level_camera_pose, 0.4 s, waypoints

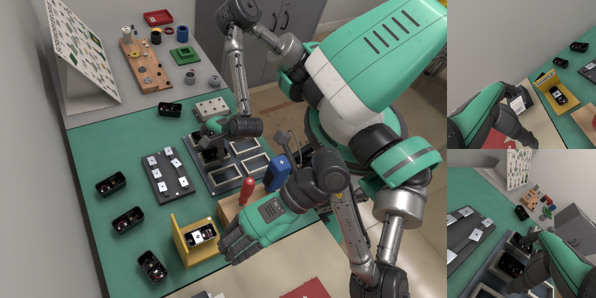R 51 732 554, 0 100 1, -49 -1 87, 89, tips 15 -5 125, 24 98 125, 6 99 126, -10 40 66, -22 39 60. L 117 581 224, 0 100 -1, 89 0 45, 96, tips 15 12 123, 21 -106 124, 4 -106 125, -13 -107 122, -28 -104 102. Base. Camera 1584, 9 80 59, 99 -11 0
R513683388500600501451499587089t500500500i500500500m500500500r500500500l500500500 L529645306500600499589500545096t500500500i500500500m500500500r500500500l500500500 B500500500

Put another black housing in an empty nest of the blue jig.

R497682408499600501419499558093t500498500i500503500m500502500r500499499
